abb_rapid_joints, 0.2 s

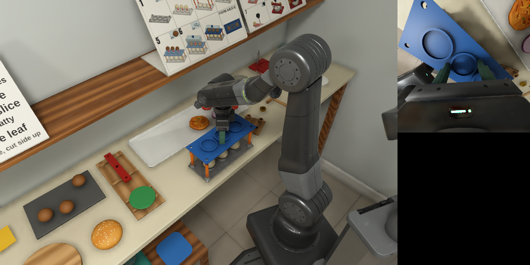R joints -26 21 100 0 58 -43, 440 114 135, 0 0 -100, 93 -36 0, 65. Torso joints 440. Base. Camera -302 415 935, 69 -19 -70, -32 -95 -5
MoveAbsJ [-26.1,21.2,100.4,0.0,58.1,-42.7], vmax, fine, tool0;
g_MoveTo 65.5;
Set_torso [440.1];
Set_base [0.0,0.0,0.0];

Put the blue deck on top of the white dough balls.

MoveAbsJ [-26.1,21.9,101.0,0.0,56.7,-42.7], vmax, fine, tool0;
g_MoveTo 55.5;
